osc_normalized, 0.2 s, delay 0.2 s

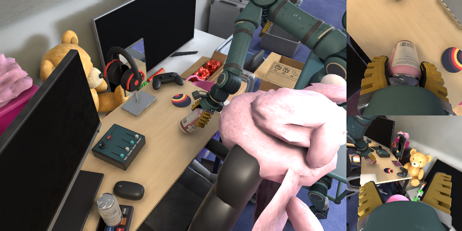R 456 -80 1012, 58 81 -9, 76 -50 42, 87. L 470 426 831, 42 32 -85, 61 -79 0, 61. Camera 183 1073 1586, 36 -58 -73, -85 -52 0

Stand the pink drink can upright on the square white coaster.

[0.000, 0.000, 0.000, 0.000, 0.000, 0.000, -1.00, -0.046, -0.065, 0.054, -0.106, 0.161, -0.117, -0.15]
